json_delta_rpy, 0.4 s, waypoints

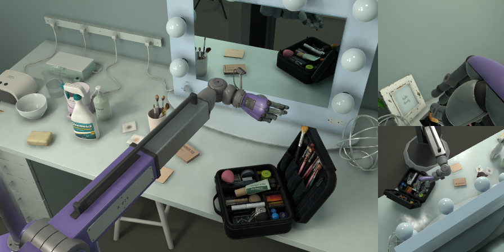R 846 254 327, 88 -19 -43, -5 -95 32, 6, tips 15 37 122, 24 58 122, 6 58 123, -8 31 78, -18 32 70. Camera 174 -710 1290, 25 70 -67, 93 -37 -4

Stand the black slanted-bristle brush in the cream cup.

{"arm": {"position": {"x": 16.6, "y": -44.8, "z": -88.6}, "rotation": {"roll": -2.3, "pitch": 0.3, "yaw": -5.2}, "grip": 0.23, "thumb": {"thumb_x": 0.0, "thumb_y": -8.0, "thumb_z": 0.0}, "index": {"index_x": 0.0, "index_y": 8.0, "index_z": 1.0}, "middle": {"middle_x": 0.0, "middle_y": 8.0, "middle_z": 0.0}, "ring": {"ring_x": 0.0, "ring_y": -0.2, "ring_z": -0.5}, "little": {"little_x": 0.2, "little_y": 0.4, "little_z": 0.1}}}
